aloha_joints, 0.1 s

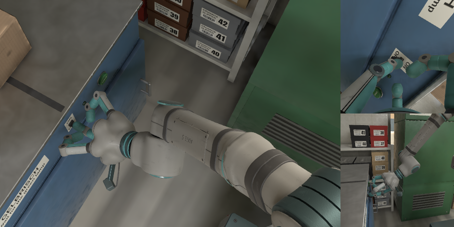R joints -66 20 78 46 128 25 -145, 171 685 685, 0 82 -57, -1 57 82, 21, tips 0 4 177, 25 14 132, -25 14 132. Camera -30 365 1695, 32 13 -94, 49 -87 4
[-1.160, 0.342, 1.354, 0.803, 2.233, 0.435, -2.536, 0.11, 0.000, 0.004, 0.177, 0.025, 0.014, 0.132, -0.025, 0.014, 0.132]

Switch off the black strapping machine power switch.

[-1.152, 0.305, 1.373, 0.829, 2.233, 0.440, -2.541, 0.13, 0.000, -0.008, 0.183, 0.025, 0.014, 0.133, -0.025, 0.014, 0.133]
